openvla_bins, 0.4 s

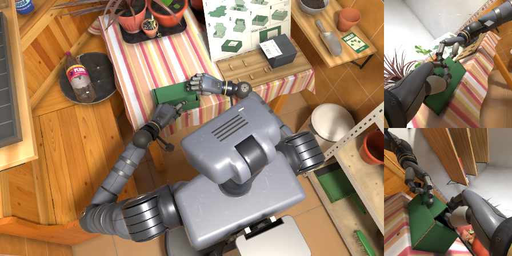R -10 -159 1222, -81 6 58, -57 -29 -77, 0, tips 26 42 122, 20 60 126, 4 53 123, -12 51 120, -27 53 109. L -65 -58 1222, 30 -9 95, -43 88 22, 0, tips 33 -78 95, 29 -110 121, 5 -41 64, -10 -37 59, -22 -38 55. Base. Camera 1880, 0 -43 -90

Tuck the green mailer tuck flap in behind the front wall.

128 129 127 128 128 128 1 129 125 130 128 131 130 128 129 129 128 128 128 128 128 128 107 117 98 120 119 153 0 128 128 128 129 130 129 128 128 128 128 128 128 128 128 128 128 128 128
